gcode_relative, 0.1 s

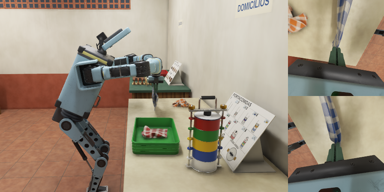R 510 -49 170, 0 0 -100, 100 -6 0, 2. L 521 173 172, 0 0 -100, -100 7 0, 2. Base. Camera 264 -1730 580, 9 96 -25, 100 -9 0

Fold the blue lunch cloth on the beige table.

T1 G91 G1 X4.9 Y-13.6 Z0.4 A0.0 B0.0 C0.0 S0.5
T2 G91 G1 X4.4 Y-14.2 Z0.6 A0.0 B0.0 C0.0 S0.3
